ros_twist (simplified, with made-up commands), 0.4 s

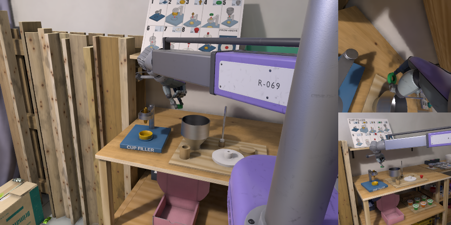R 709 393 958, -15 -31 -94, 90 -44 1, 6, tips 13 37 122, 15 82 123, 6 34 79, -8 30 71, -18 31 64. Camera -269 268 1300, 92 15 -36, 17 -99 3

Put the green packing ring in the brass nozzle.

twist: {linear: {x: -0.098, y: 0.157, z: 0.079}, angular: {x: -0.01, y: 0.00, z: 0.71}}
gripper: {position: 0.000}
thumb: {thumb_x: 0.000, thumb_y: 0.000, thumb_z: 0.000}
index: {index_x: 0.000, index_y: 0.000, index_z: 0.000}
middle: {middle_x: 0.000, middle_y: 0.000, middle_z: 0.000}
ring: {ring_x: 0.000, ring_y: 0.000, ring_z: 0.000}
little: {little_x: 0.000, little_y: 0.000, little_z: 0.000}
